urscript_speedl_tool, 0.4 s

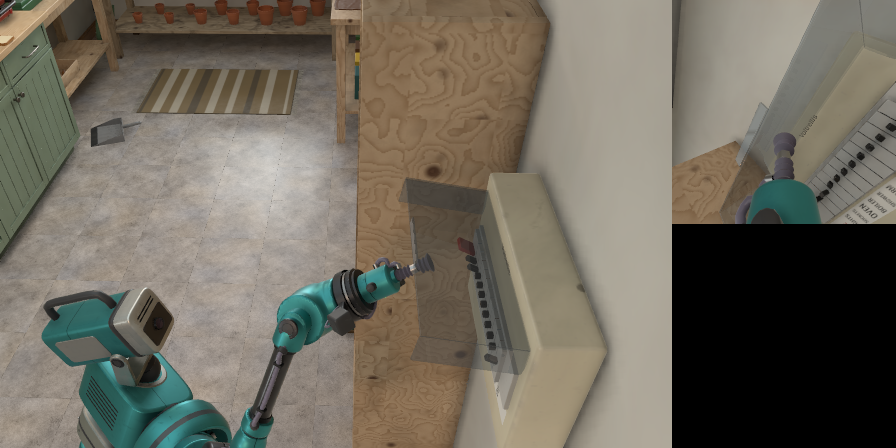R 116 525 543, 84 -55 -3, 39 64 -66, 40. Camera 2122, 0 65 76, 100 1 0

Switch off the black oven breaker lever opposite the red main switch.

speedl(in_tool([0.015, 0.185, 0.038, -0.15, -0.13, -0.01]), a=5)
rq_move(0)
